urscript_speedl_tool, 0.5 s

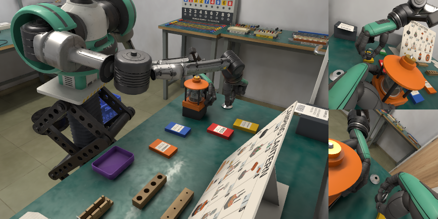R 245 483 861, 0 100 1, 46 0 89, 18, tips 15 30 123, 24 64 125, 6 63 125, -10 43 56, -22 42 51. L 128 501 907, -48 53 -70, -82 0 57, 70, tips 15 -5 125, 23 -90 127, 6 -90 125, -10 -43 56, -22 -42 51. Base. Camera 561, 0 52 86, 100 1 0

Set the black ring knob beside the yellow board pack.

speedl(in_tool([-0.016, 0.003, 0.108, 0.00, 0.00, 0.19]), a=5) # right
rq_move(246) # right
set_thumb([-0.003, -0.012, 0.006]) # right
set_index([0.001, 0.007, 0.003]) # right
set_middle([-0.001, 0.006, 0.003]) # right
set_ring([0.000, 0.000, 0.000]) # right
set_little([0.000, 0.000, 0.000]) # right
speedl(in_tool([0.000, 0.000, 0.000, 0.00, 0.00, 0.00]), a=5) # left
rq_move(107) # left
set_thumb([0.000, 0.000, 0.000]) # left
set_index([0.000, 0.000, 0.000]) # left
set_middle([0.000, 0.000, 0.000]) # left
set_ring([0.000, 0.000, 0.000]) # left
set_little([0.000, 0.000, 0.000]) # left
set_base([0.000, 0.000, 0.000])
